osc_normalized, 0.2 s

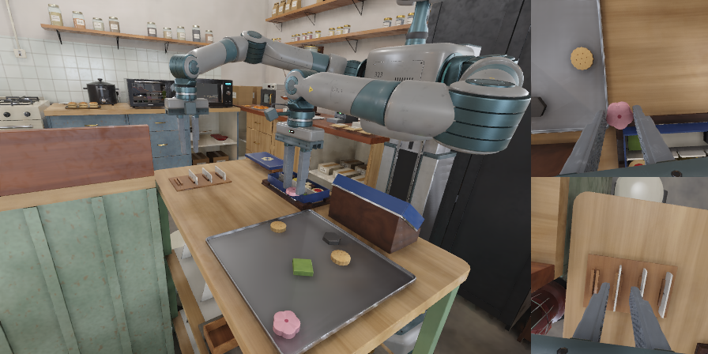R 755 -267 112, 0 0 -100, -100 -4 0, 30. L 561 81 78, 0 0 -100, 13 -99 0, 40. Base. Camera 950 603 345, -47 -81 -35, -87 48 5

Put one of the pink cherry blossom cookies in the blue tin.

[0.000, 0.000, 0.000, 0.000, 0.000, 0.000, 0.53, -0.130, -0.257, -0.005, 0.005, -0.006, -0.043, 0.41, 0.000, 0.000, 0.000]
